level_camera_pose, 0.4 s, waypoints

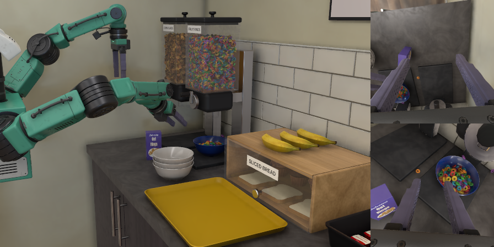R -26 374 1466, 44 60 66, 87 -13 -47, 40. L -249 215 1579, 0 100 0, -43 0 90, 80. Camera 522, 0 25 97, 100 0 0
R493593617544560566587487453040 L438554645500600500457500590080

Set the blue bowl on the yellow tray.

R507612629545556570588458477040
